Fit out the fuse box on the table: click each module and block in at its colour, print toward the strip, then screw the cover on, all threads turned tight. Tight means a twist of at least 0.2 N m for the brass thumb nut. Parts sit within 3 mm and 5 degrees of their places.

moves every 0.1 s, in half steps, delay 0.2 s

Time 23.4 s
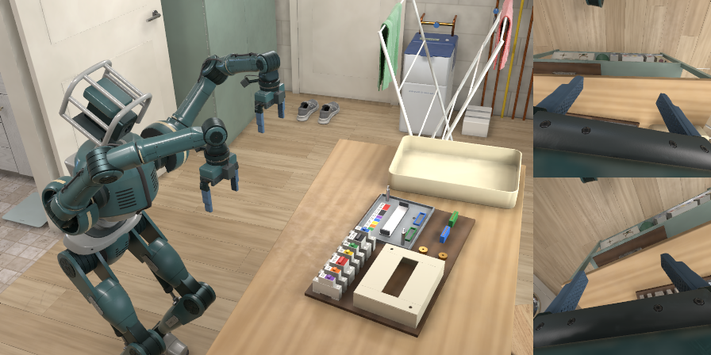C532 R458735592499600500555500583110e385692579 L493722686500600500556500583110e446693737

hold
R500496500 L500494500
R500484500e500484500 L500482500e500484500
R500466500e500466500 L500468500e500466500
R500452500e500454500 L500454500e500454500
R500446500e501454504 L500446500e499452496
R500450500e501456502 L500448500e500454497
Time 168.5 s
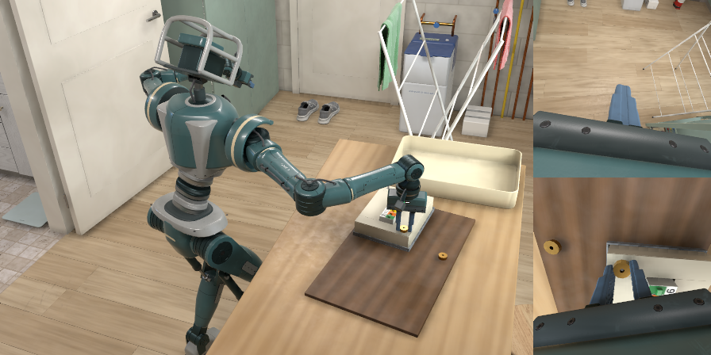C532 R591776603499600500403499522024e520727581 L472756847547567557578499437000e373727801

R500500500500492500500
hold
hold
hold
hold
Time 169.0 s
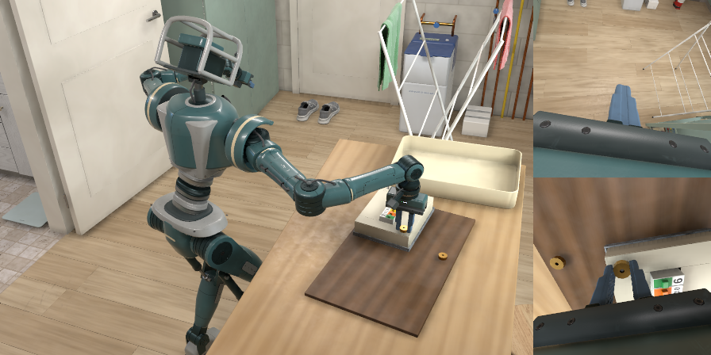C532 R591776603499600500411499546023e520727581 L472756847547567557578499437000e373727801

R500500500500498500510
hold
R500500500500498500500
hold
R500492500
R500478500
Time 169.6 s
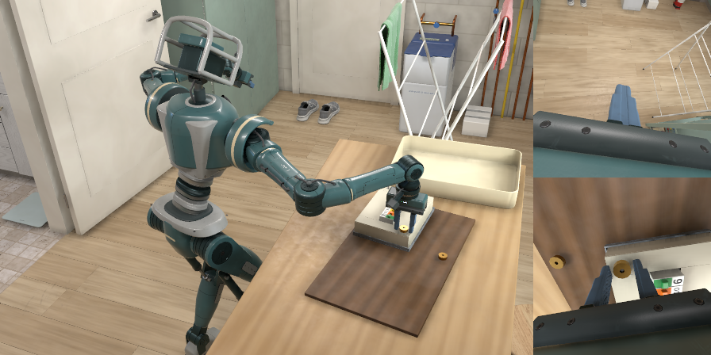C532 R591776603499600500410499545033e520727581 L472756847547567557578499437000e373727801

R506464498499494498507
R516460492496482498500
R536466478492462496500
R561482460486438496500
R582494448483418496500
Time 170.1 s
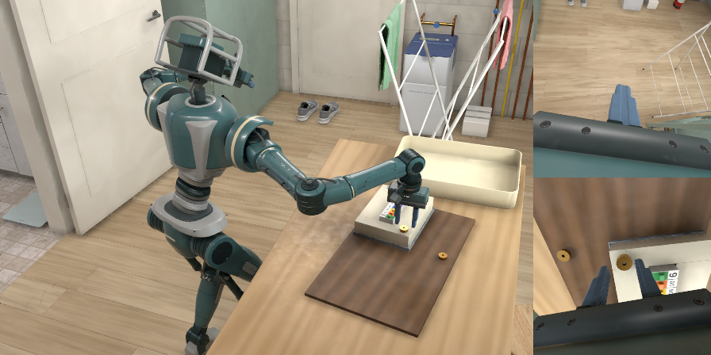C532 R592769603500600499408501539040e521726582 L472756847547567557578499437000e373727801

R591500444479408497500
R586504447477412498500
R568514457480428501500
R546530470486452501500
R523556484492476499500
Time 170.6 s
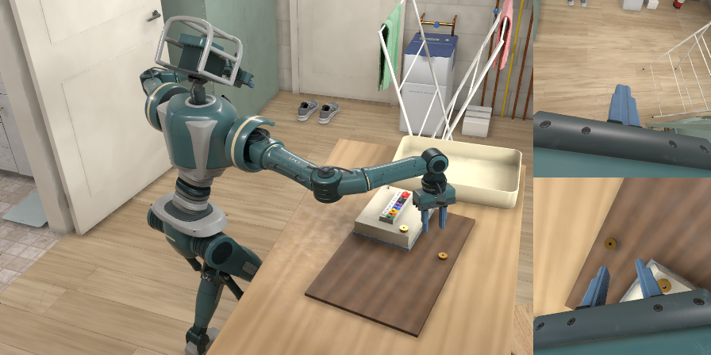C532 R609767591506599488402503478040e533722591 L472756847547567557578499437000e373727801

R509566495
R502558499
R500536500
R500516500
hold
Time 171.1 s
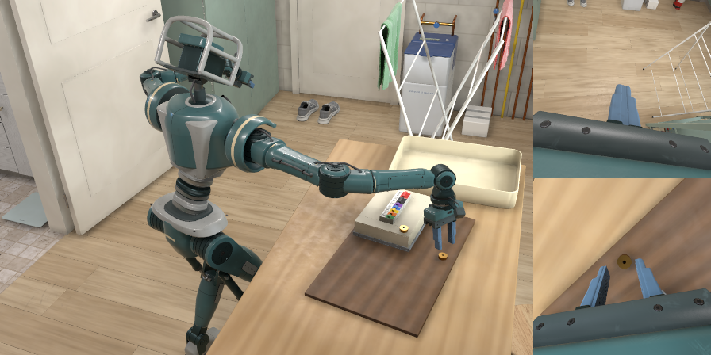C532 R618780586509598482413499450040e537722594 L472756847547567557578499437000e373727801

hold
R499514498
R496528495
R498536494498502501500
R500534497500502500474
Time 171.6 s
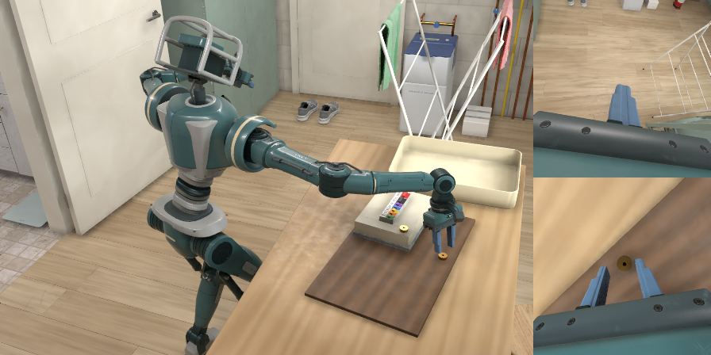C532 R617783586510598482413500450040e537722594 L472756847547567557578499437000e373727801

R501522502
hold
hold
hold
hold
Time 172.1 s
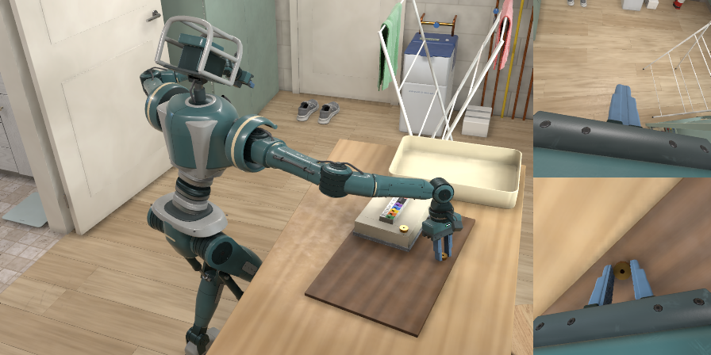C532 R617789586509598482413499451025e538722595 L472756847547567557578499437000e373727801

R500496500
R500482500
R498462501500498500500
R496430508498494501500
R491408520500486503500
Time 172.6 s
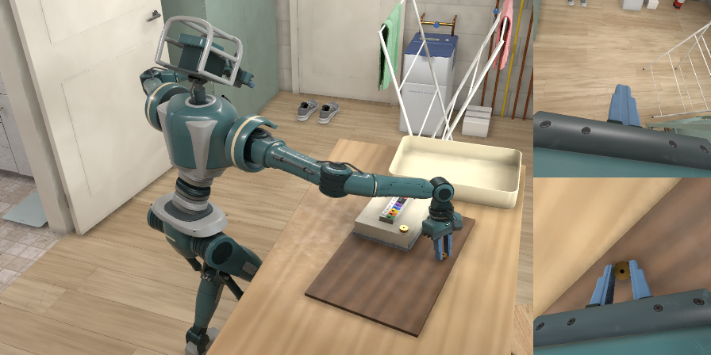C532 R617789586509598482413499451023e538722595 L472756847547567557578499437000e373727801

R481416549502464506500e484504484
R469442579505440509500e482508484 Le502506499
R460470605505422509500e479506484 L500500500
R454490621508410509500e481500487
R451502626506406508500e489504493
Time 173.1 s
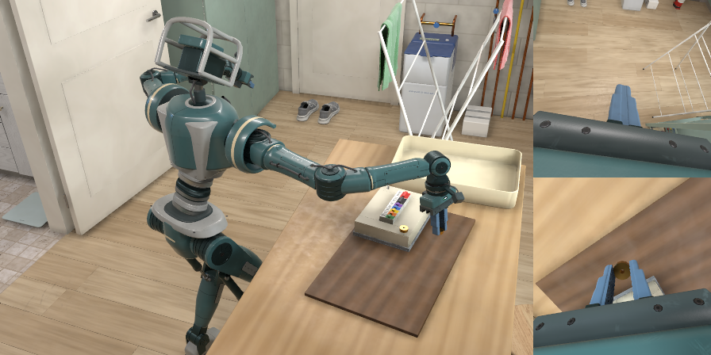C532 R614770595510598485428497431023e534722591 L472756847547567557578499437000e373728801

R450504632507404505500
R450502634507402502500
R450502632507402499500
R452502630507404496500
R452502627508406494500
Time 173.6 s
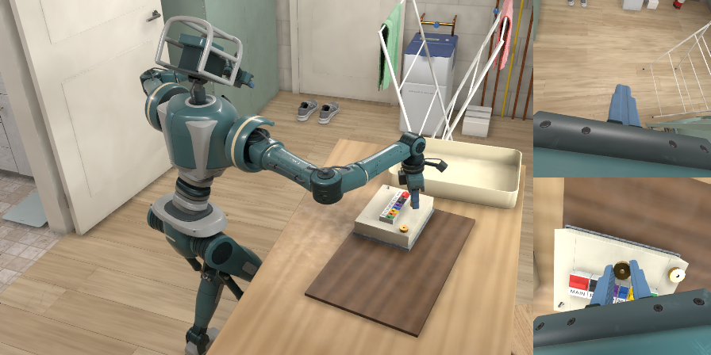C532 R602768628511599500502499400023e532723589 L472756847547567557578499437000e373727801

R454500618505414491500
R462502596505430491500
R475512564505454493500
R487522534503476497500
R496518511502490499500
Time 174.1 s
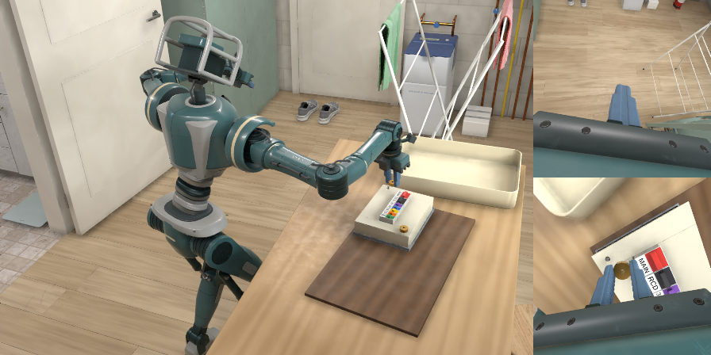C532 R590769658512598514572500431023e536722593 L472756847547567557578499437000e373727801

hold
R500500500500500500500
hold
hold
R504506502
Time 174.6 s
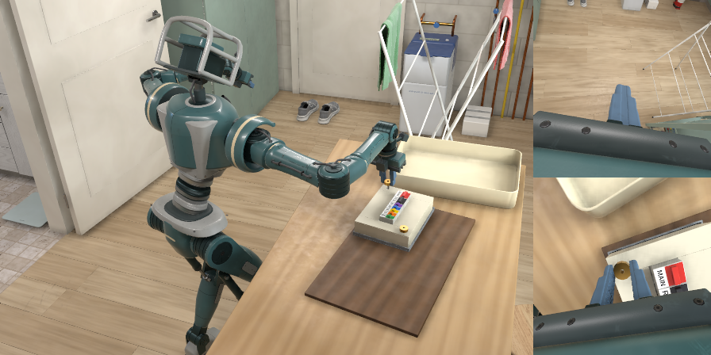C532 R589772663512598516580500440023e537722594 L472756847547567557578499437000e373727801

R505514503
R504518502
R500516500
hold
hold
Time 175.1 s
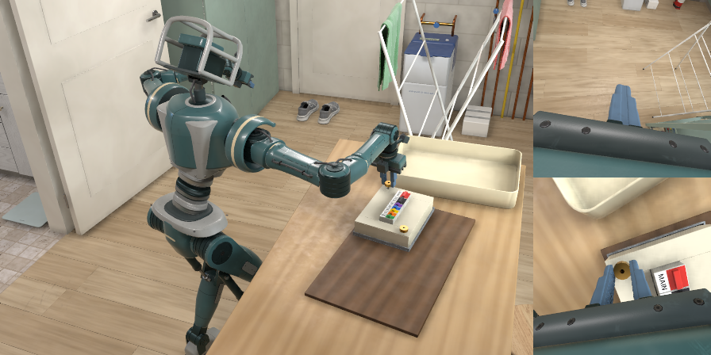C532 R589774663512598516580500440023e538722595 L472756847547567557578499437000e373727801

hold
R500502500500500500513
hold
hold
hold
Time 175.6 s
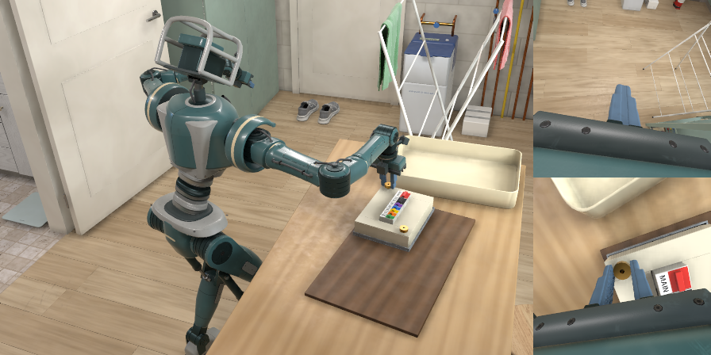C532 R589775663512598516580500439029e537722594 L472756847547567557578499437000e373727801

R500500500495500504500
R499500498486500511500
R499500498479500515500
R499500498476500515500
R499498498480500511500
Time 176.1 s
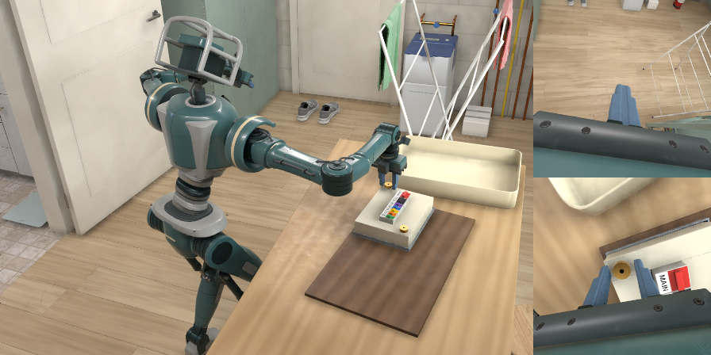C532 R589775663508599512580501439036e539722597 L472756847547567557578499437000e373727801

hold
R500500500
hold
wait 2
R500500500500456500497
R500500500500412500500
